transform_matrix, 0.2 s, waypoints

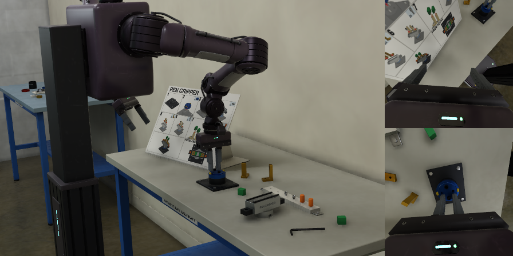R 376 -9 60, 0 0 -100, -99 11 0, 17. L 277 393 156, 37 -45 -82, -77 -64 0, 110. Base. Camera -551 -1636 621, 45 86 -22, 88 -47 -5
right matrix: -0.112 -0.994 -0.001 0.376 -0.994 0.112 -0.002 -0.009 0.002 0.001 -1.000 0.060; gripper: 0.017
left matrix: 0.525 -0.768 0.366 0.277 -0.626 -0.640 -0.446 0.393 0.577 0.005 -0.817 0.156; gripper: 0.110
base: 0.000 0.000 0.000

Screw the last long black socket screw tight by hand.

right matrix: 0.343 -0.939 0.000 0.376 -0.939 -0.343 0.005 -0.009 -0.005 -0.002 -1.000 0.060
left matrix: 0.524 -0.768 0.367 0.277 -0.626 -0.640 -0.446 0.393 0.577 0.004 -0.817 0.156
